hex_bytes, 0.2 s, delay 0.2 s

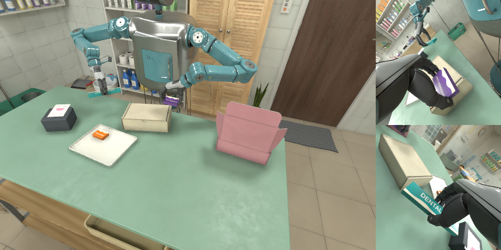R -444 552 962, 6 99 -12, 40 -14 -91, 31, tips 15 22 124, 21 68 125, 4 69 125. L -69 547 878, -14 99 3, 97 14 -20, 70, tips 14 -3 124, 21 -87 125, 4 -88 125. Base. Camera 1465, 2 63 78, 100 -3 0

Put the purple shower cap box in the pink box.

800800800800800800D498008008008008008008008008008008008008008008006E38008008008008008008008008007DD9187FF
